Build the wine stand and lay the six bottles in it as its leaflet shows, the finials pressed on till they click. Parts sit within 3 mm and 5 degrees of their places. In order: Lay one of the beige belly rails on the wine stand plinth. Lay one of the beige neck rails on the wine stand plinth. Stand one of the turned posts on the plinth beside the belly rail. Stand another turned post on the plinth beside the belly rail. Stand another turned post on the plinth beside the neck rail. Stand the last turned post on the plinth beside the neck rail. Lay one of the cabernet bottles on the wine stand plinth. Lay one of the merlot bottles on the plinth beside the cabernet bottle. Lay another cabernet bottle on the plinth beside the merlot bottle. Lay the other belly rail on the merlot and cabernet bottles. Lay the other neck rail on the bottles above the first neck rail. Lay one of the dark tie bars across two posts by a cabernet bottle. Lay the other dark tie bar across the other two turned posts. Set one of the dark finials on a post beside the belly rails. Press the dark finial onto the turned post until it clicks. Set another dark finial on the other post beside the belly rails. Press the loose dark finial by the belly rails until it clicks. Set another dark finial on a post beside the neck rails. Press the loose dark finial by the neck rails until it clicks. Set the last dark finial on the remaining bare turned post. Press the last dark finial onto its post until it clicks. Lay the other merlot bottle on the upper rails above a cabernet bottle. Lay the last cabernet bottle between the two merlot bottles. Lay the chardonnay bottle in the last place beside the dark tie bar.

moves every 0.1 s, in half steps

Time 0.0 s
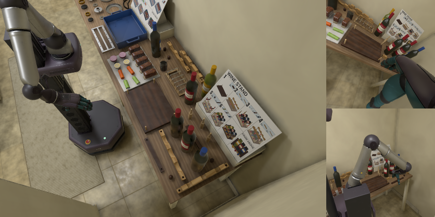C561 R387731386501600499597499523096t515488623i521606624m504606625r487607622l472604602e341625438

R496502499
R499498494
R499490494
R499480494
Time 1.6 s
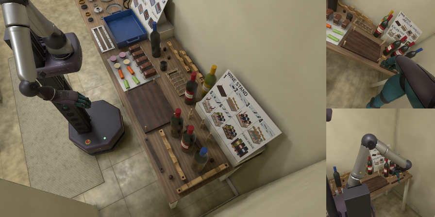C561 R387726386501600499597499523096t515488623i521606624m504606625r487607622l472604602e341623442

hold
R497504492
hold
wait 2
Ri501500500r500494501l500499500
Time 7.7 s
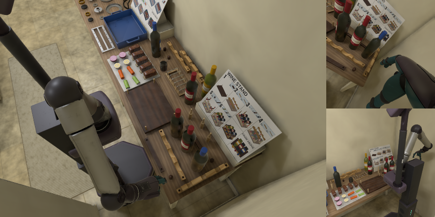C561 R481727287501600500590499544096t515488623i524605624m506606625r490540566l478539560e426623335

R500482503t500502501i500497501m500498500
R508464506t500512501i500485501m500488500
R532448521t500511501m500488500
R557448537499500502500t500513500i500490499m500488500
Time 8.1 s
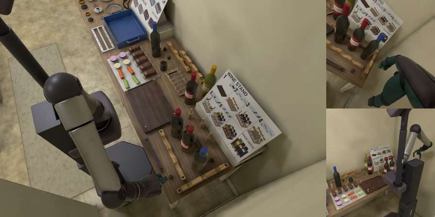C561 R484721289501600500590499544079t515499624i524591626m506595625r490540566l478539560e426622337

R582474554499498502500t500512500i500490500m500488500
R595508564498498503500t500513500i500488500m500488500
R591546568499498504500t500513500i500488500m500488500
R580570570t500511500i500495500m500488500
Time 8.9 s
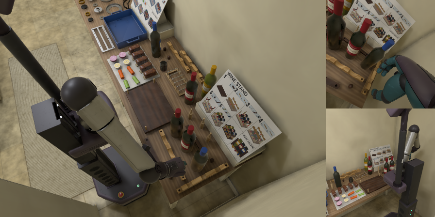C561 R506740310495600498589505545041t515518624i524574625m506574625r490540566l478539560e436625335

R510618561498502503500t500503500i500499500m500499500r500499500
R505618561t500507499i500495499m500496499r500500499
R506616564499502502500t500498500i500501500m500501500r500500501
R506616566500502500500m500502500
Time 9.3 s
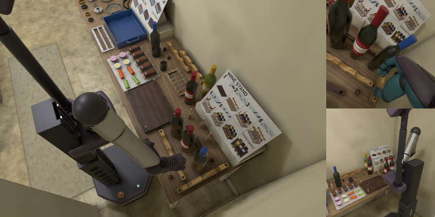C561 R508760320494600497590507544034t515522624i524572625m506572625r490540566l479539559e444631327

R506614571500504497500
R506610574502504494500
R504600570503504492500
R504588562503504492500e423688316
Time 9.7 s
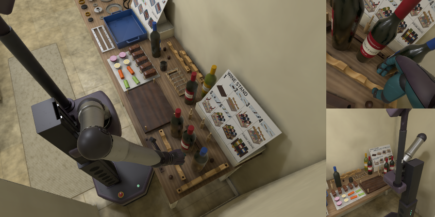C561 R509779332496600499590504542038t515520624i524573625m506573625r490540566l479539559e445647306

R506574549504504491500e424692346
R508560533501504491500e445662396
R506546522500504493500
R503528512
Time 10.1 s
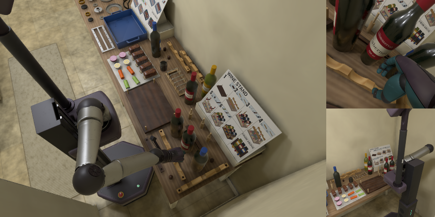C561 R510789337499600500591501541038t515520624i524573625m506573625r490540566l479539559e435674286

hold
hold
hold
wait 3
R498498503
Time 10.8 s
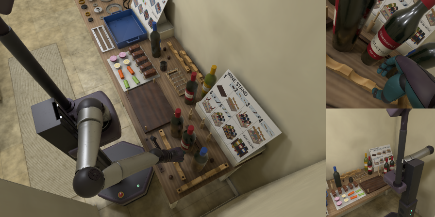C561 R510790337500600500592500540038t515520624i524573625m506573625r490540566l479539559e434678284

R497496508
hold
hold
hold
hold
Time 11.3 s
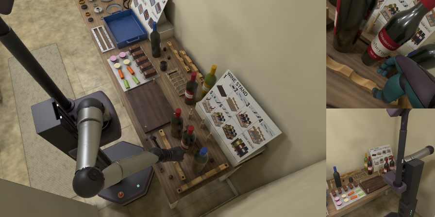C561 R510789338500600500592500540038t515520624i524573625m506573625r490540566l479539559e434678284

R500520500
R501542498500498500500
R501570496
R500584497e503594482
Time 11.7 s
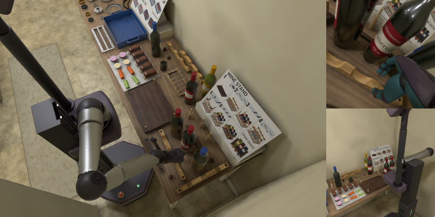C561 R510797338500600500591500541038t515520624i524573625m506573625r490540566l479539559e435684283

R500578500e495594484
R499562502500500500500e495574489
R499536502e496546495
R499518502e495524496
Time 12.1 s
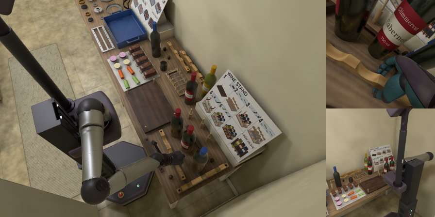C561 R510807338500600500591500541038t515520624i524573625m506573625r490540566l479539559e435697281

hold
hold
R499498502
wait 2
Rt500504500i500495500m500496500
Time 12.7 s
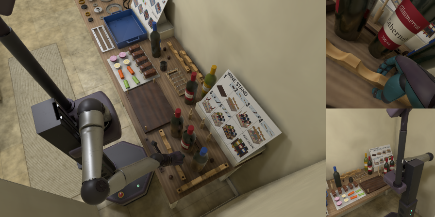C561 R510807338500600500591500541038t515520624i524573625m506573625r490540566l479539559e434699280

hold
Rt500504500i500495500m500496500
Rt500503500i500495500m500496500
Rt500503500i500495500m500496500
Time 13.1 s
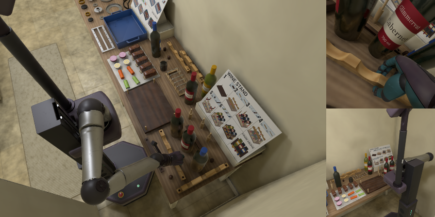C561 R510807338500600500591500541026t515525624i524566625m506568625r490540566l479539559e434699280

Rt500503500i500495500m500496500
Rt500503500i500495500m500496500
Rt500499500i500497500m500496500
Ri500500499m500496500
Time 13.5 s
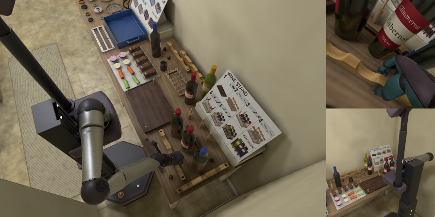C561 R510807338500600500591500541022t515525624i524563626m506563625r490540566l479539559e434699280

Rt499500500i500498499m500501500
Rt500510498i499495499m500498499r500500499
Rt501518496i499491498m500495498r500500497l500500498
Rt502522493i498488496m500491496
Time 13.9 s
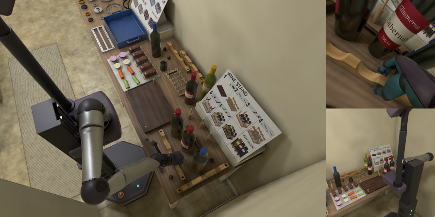C561 R510807338500600500591500541019t515528624i524562626m506562625r490540565l479539558e434699280

Rr500500497l501500497
Rt502521494i498487496m499490496r500500497
Rr500500497l501501498
Rr500500497l500500498
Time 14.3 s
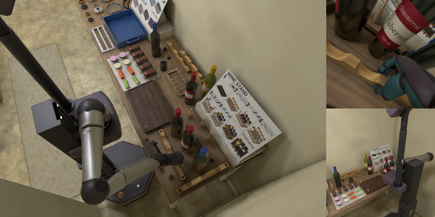C561 R510807338500600500591500541019t515528624i524561626m506562625r490540561l479540555e434699280

hold
Rm500491496r500500497l500500498
R497490500
R497474500
R499452502r499501499l500501499
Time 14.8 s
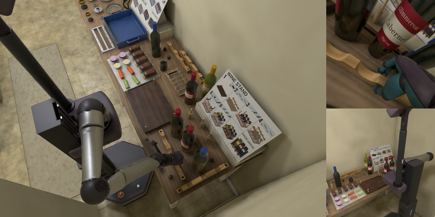C561 R510806338500600500591500541019t515528624i524561626m506562625r491540558l479540553e434697280

R499434502
R499412504e505394521
R498388506t503522493m500492497r500501499l500501499e506362536
R495368511e507332559
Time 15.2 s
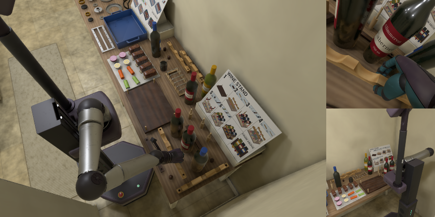C561 R510793338500600500591500541019t515528624i524561626m506561625r490541557l478541552e435681283

R494360515
R489360522r500502499
R489362529
R485364534502498501500
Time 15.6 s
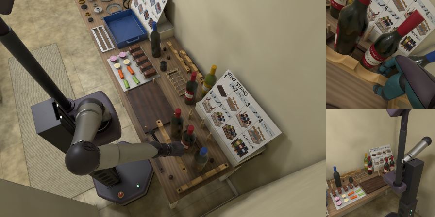C561 R509770340500600500591500541019t515528624i524561626m507562625r490543556l478541551e436650300

R485362541
R482362549
R478366558
R476372567
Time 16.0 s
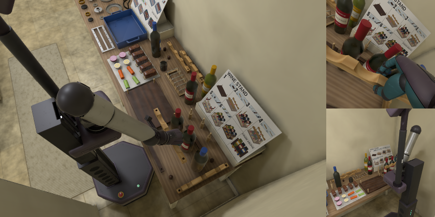C561 R507747348500600500591500542019t515528624i524561626m507562625r490543556l478541551e432624335

R478378575503498500500
R487388587
R502402600504498501500
R519422610
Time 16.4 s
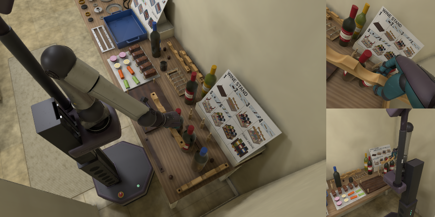C561 R504729362501600501590499543019t515528624i524561626m507562625r490543556l478541551e418617360

R540446618503498502500
R557472620506498502500
R569496619t504522493m499492497
R569516619507500500500
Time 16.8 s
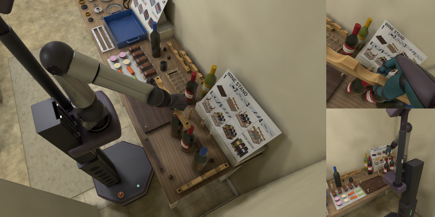C561 R512722381499600503590500544019t515528624i524561626m507562625r490543556l478541551e420617361

R561534623
R543548625506500499500
R517562626504500501500
R491572619504500501500
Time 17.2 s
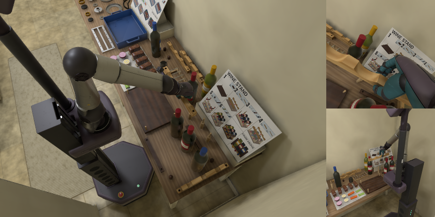C561 R521729401498600505590499544019t516528624i524561626m506562625r490543556l478541551e436619359

R463580609
R442586597502500501500
R428590586
R425596577
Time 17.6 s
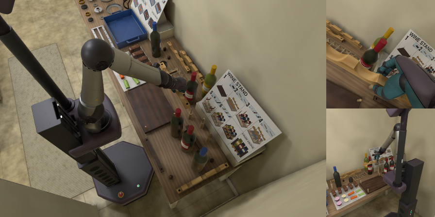C561 R513744419497600506590500544019t516528624i524561626m506562625r490543556l478541551e445622372

R429604567
R439612557
R449622547502500501500
R460624535i497486495
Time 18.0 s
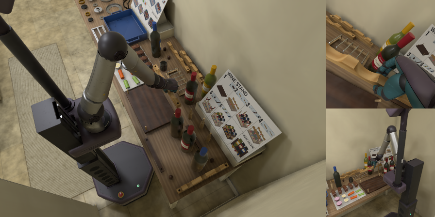C561 R503762430497600506590500544019t516528624i524561626m506562625r490543556l478541551e456630387

R471620523
R481606513
R489584505
R494560501
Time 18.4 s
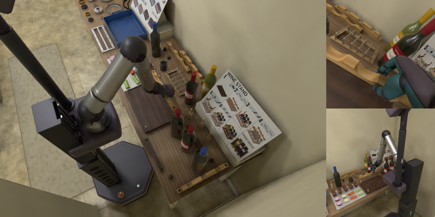C561 R499780433497600506590500544019t516528624i524561626m506561625r490543556l478541551e470643395

hold
hold
R498502496
hold
